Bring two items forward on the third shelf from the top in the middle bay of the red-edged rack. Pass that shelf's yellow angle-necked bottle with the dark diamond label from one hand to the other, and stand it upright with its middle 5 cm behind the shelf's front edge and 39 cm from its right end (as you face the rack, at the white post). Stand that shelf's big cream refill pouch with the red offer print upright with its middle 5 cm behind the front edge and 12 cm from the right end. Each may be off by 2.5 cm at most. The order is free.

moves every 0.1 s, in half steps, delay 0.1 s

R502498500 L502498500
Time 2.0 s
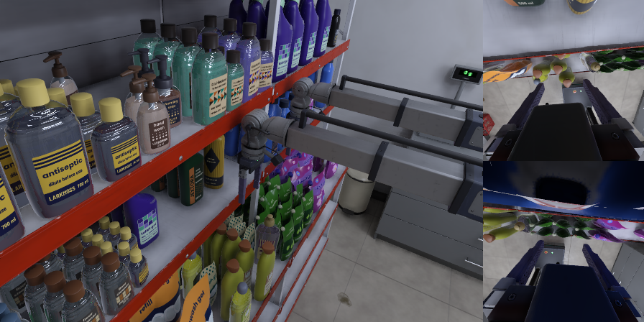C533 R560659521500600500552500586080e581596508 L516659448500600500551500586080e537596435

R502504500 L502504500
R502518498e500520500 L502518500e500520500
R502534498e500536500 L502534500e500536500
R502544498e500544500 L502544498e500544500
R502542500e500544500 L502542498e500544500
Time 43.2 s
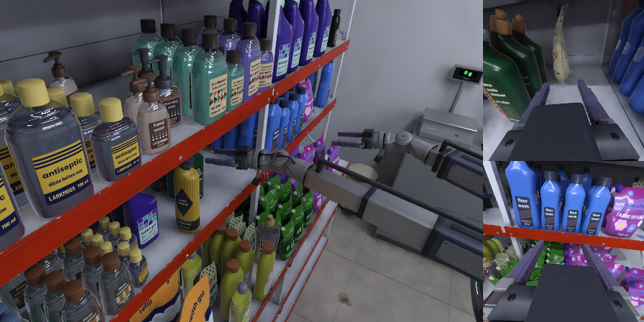C533 R605654540415524547548501588080e672638489 L480650488408518534535500594058e559638450

L449492520
L473494508
hold
hold
hold
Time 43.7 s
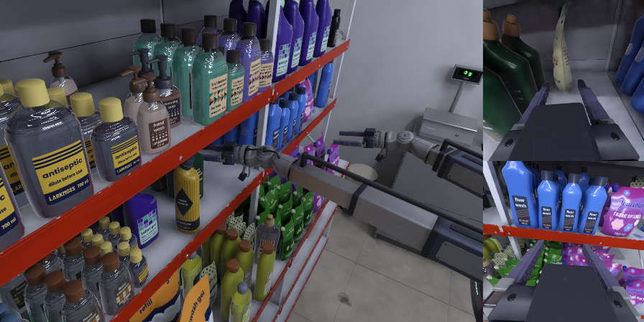C533 R606654541415524547549500587080e674638491 L471649492407516532533500595058e548638456

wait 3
R500498498 L502496498
hold
hold
R500498498 L502498498
hold
hold
L490496502
L479496507500498500500
L462498513
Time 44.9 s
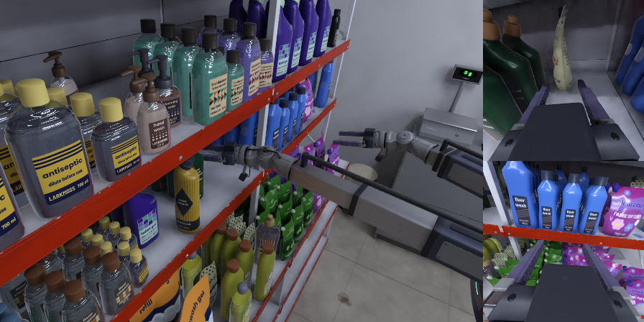C533 R606654541415524547549500587080e673638491 L471649492407516532533500595058e548638456

L450498515500498500500
L442498517
L442498517
L446498516500498500500
L452496515
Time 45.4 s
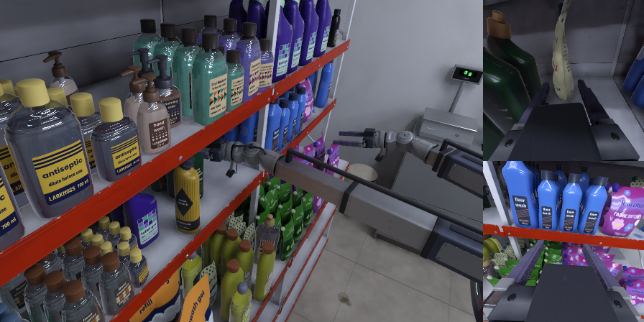C533 R606654541415524547549500587080e673638491 L458649496406516531531500595058e537638461

L458496513
L462496513
L464498512
L463498510
L471498507
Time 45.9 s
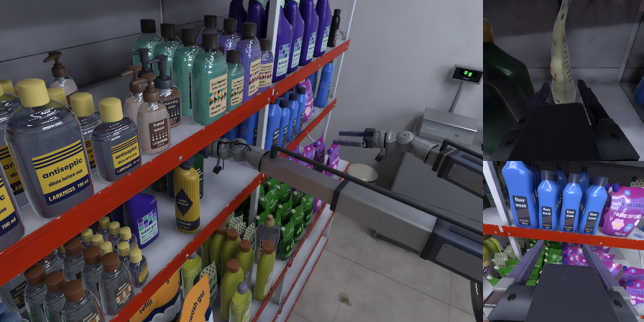C533 R606654541415524547549500587080e673638491 L446649500406516530530500595058e524638467

L480496504
L492496502
hold
L500498498500500500497
hold
hold
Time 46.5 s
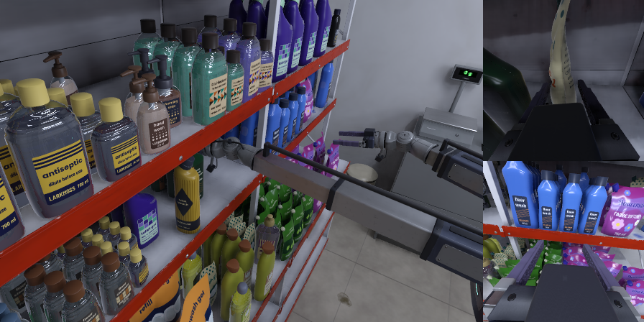C533 R606654541415524547549500587080e673638491 L442649501406516530531500595058e521638467

L502496498
L502496498500500500497
hold
L502498498500500500497
hold
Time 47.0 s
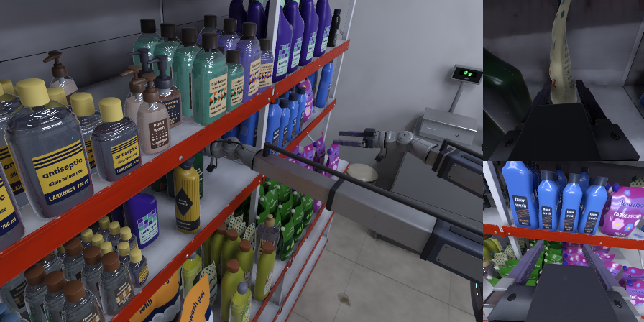C533 R606654541415524547549500587080e673638491 L442649501406516530531500595049e521638467

L502498498500500500497
hold
L500496500502500500497
hold
L502496500500500502497
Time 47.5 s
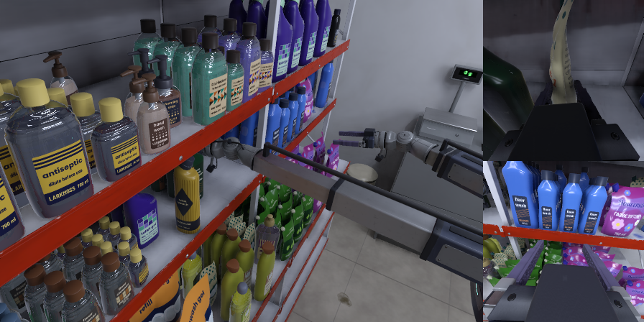C533 R606654541415524547549500587080e673638491 L442649501406516530531500595043e521638467

hold
L502498498500500500497
hold
L502496498500500500497
hold
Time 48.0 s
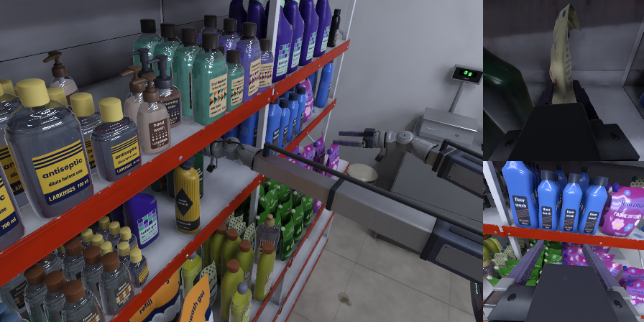C533 R606654541415524547549500587080e673638491 L442649501406516530531500595036e521638467

L502496500500500502497
hold
L502496498500500500497
hold
L502496498500500500497
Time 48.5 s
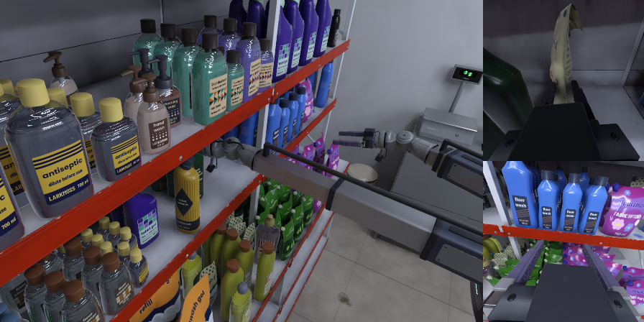C533 R606654541415524547549500587080e673638491 L442649501406516530530500595032e521638468

hold
L502496500500500502497
hold
L502496498500500502497
hold
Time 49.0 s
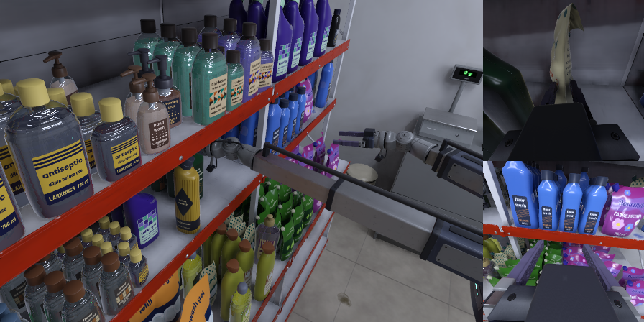C533 R606654541415524547549500587080e673638491 L442649501406516530530500595026e521638468

L503496497502500500497
hold
L504496499500500502497
hold
L502496500500500502497
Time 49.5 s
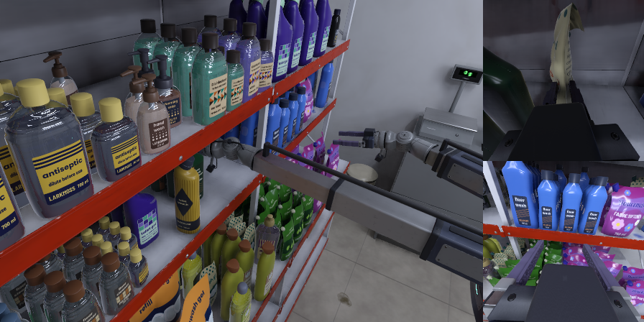C533 R606654541415524547549500587080e673638491 L442649501406516530530500595023e521638468

hold
L503494497500500502497
hold
L503496497500502502497
hold
hold
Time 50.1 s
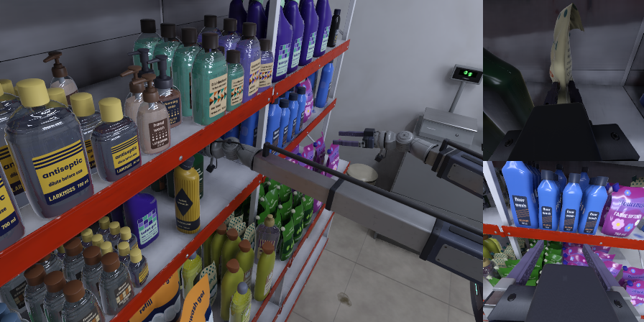C533 R606654541415524547549500587080e673638491 L442649501406516530531501595020e521638467

hold
L502496498502500502497
hold
L503494497500500502497
hold
L504496499500500502497
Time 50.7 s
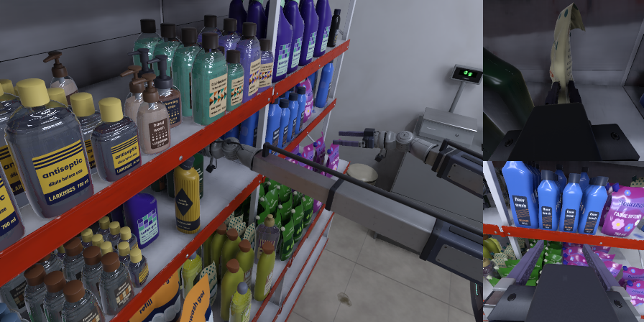C533 R606654541415524547549500587080e673638491 L442649501406516530531500595018e521638467

hold
L504496499500500502497
hold
L503494497500500502497
L509494496502498502500
L517494494502496502497
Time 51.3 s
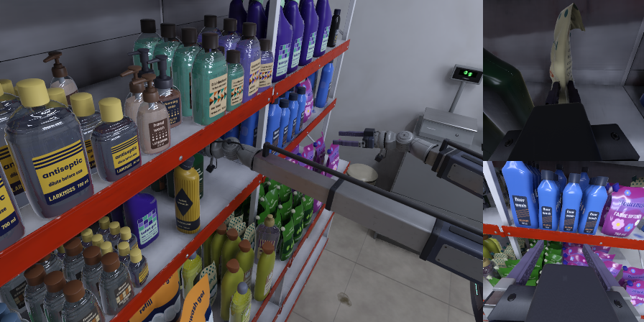C533 R606654541415524547549500587080e673638491 L442649501406516530531500595016e521638467

L531494493500492502500
L541494491500488502500
L551496489500488500500
L555496488500492500500
L560494485500496502500
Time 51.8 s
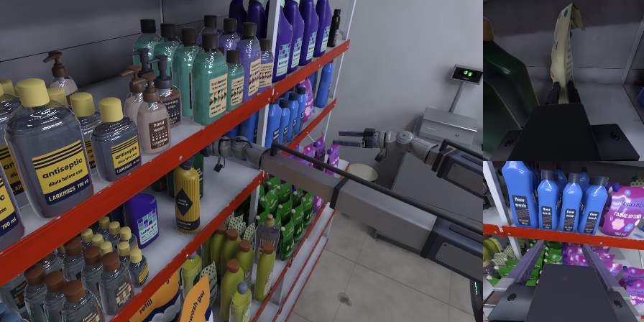C533 R606654541415524547549500587080e673638491 L449649500404516523524500597016e529638470

L564494484500498502500
L566494483
L562494482500502502500
L551496480500508502500
L541496481500514500500
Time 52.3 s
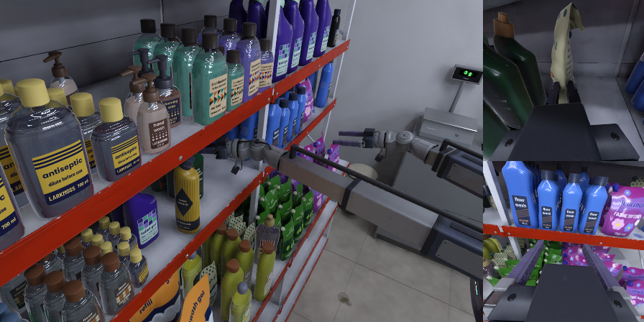C533 R606654541415524547549500587080e673638491 L465649496404516523523500597016e545638464

L532496478500518500500
L525496476500522502500
L521496475500526502500
L521496475502526502500
L524494472502522502500
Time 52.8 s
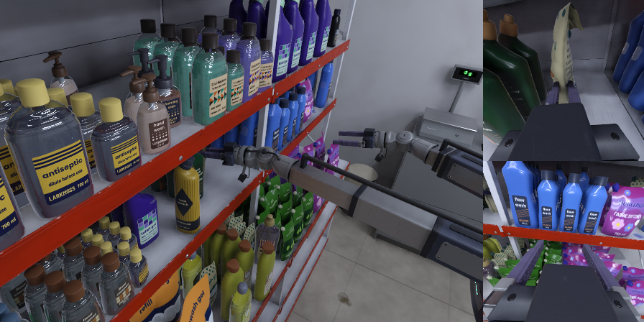C533 R606654541415524547549500587080e673638491 L472649491410517540540500592016e548638449

L530494471500520502500
L538494467500514502500
L547494465
L556496465
L558496467
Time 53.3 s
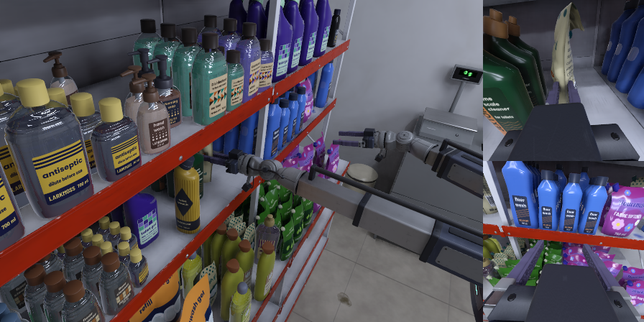C533 R606654541415524547549500587080e673638491 L479649485415516550551500586016e553638439

L558496467
L556494465
L547496471
L536496478
L520496487
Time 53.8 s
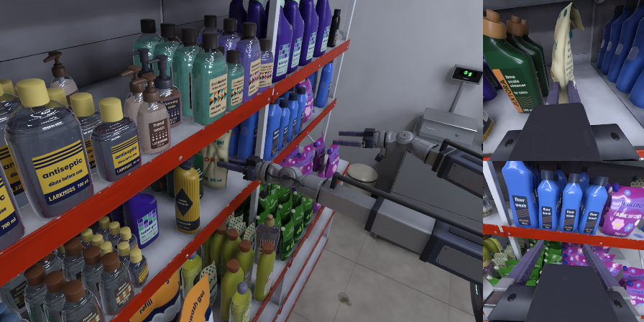C533 R606654541415524547549500587080e673638491 L493649477415516550551500586016e566638430

L509496494
hold
hold
hold
hold
L509496494
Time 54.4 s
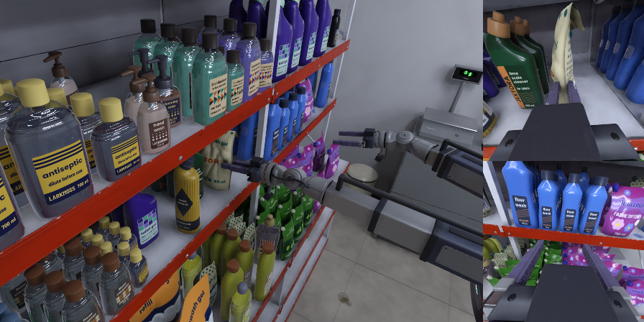C533 R606654541415524547549500587080e673638491 L495649475415516550551500586016e568638429

L514496491
L525498490500494500500
L529496493500486500500
L529496500500478502500
L526494505500470502500
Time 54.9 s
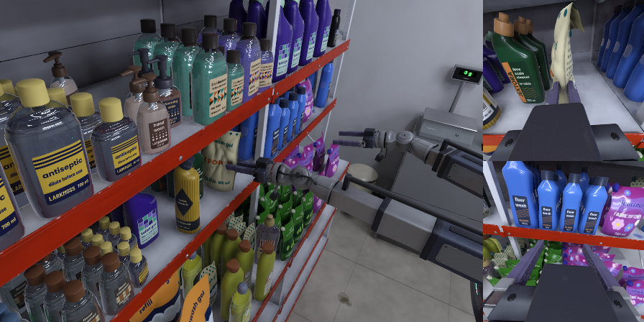C533 R606654541415524547549500587080e673638491 L499649474412517545546500589016e573638430

L525494509500466502500
L525494511502466502500
L523496511502466502500
L523496513500466502500
L521496514500466502500
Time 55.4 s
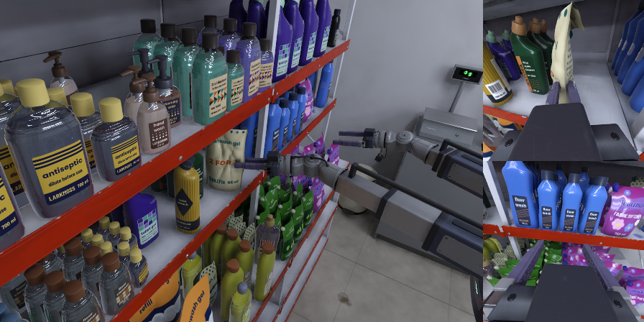C533 R606654541415524547549500587080e673638491 L505649477403516518519500598016e582638445

L522496516500466502500
L520496516500466502500
L518496518500466502500
L517496519498466502500
L517496519498468502500
